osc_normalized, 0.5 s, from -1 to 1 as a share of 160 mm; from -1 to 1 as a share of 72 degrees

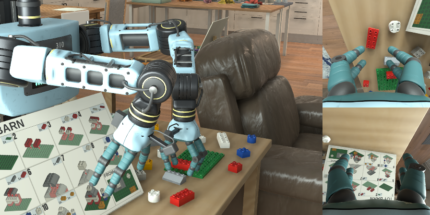R 531 -236 201, -39 -4 -92, 11 -99 0, 112, tips 19 -66 131, 19 66 131, -19 66 131, -19 -66 131. L 511 74 91, 0 1 -100, -100 0 0, 49, tips 19 33 131, 19 -33 131, -19 -33 131, -19 33 131. Base. Camera 1071 -958 626, -50 81 -30, 85 52 1

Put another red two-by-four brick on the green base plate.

[0.000, -0.002, -0.001, 0.000, 0.000, 0.000, -1.00, 0.000, 0.000, 0.000, 0.000, 0.000, 0.000, 0.000, 0.000, 0.000, 0.000, 0.000, 0.000, 0.054, -0.089, -0.095, -0.002, 0.002, -0.079, 0.12, 0.000, 0.000, 0.000, 0.000, 0.000, 0.000, 0.000, 0.000, 0.000, 0.000, 0.000, 0.000, 0.000, 0.000, 0.000]
